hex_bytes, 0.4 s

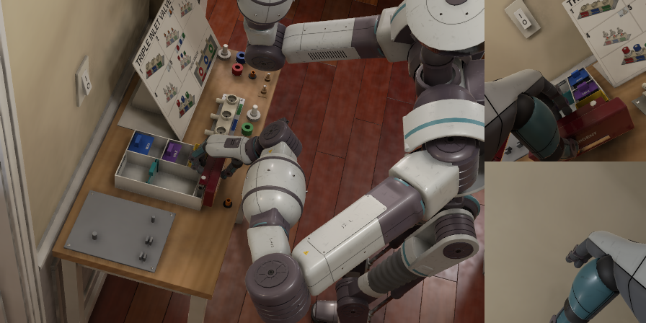R -30 1118 1465, -75 9 -66, -67 -7 74, 119, tips 21 -14 152, 30 130 154, 6 130 155. L 128 1672 1311, -19 98 5, 96 20 -22, 42, tips 22 -24 153, 34 -87 155, 9 -87 154. Camera 1775, 10 78 62, 99 -12 0

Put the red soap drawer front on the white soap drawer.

8008008018008008000008008008008008008008008008008057DF83C800860805C43800800800800800800800800800
